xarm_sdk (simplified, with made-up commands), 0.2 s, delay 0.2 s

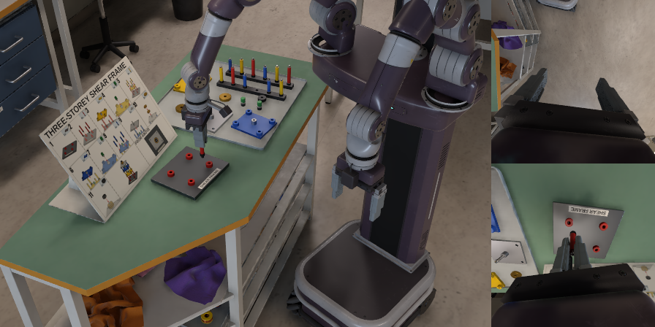R 438 -345 894, -1 -1 -100, 87 50 -1, 11. L 462 213 1035, 0 0 -100, 0 100 0, 94. Base. Camera 1354 778 2031, -53 -55 -65, -70 71 -2
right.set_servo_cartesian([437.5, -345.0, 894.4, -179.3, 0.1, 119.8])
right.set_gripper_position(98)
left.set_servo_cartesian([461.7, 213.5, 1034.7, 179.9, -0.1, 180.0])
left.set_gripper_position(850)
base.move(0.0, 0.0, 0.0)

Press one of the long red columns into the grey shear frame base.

right.set_servo_cartesian([510.5, -312.8, 894.6, -179.9, 0.1, 119.8])
right.set_gripper_position(0)
left.set_servo_cartesian([461.6, 213.5, 1034.7, 180.0, -0.1, 180.0])
base.move(0.1, 0.0, 0.0)
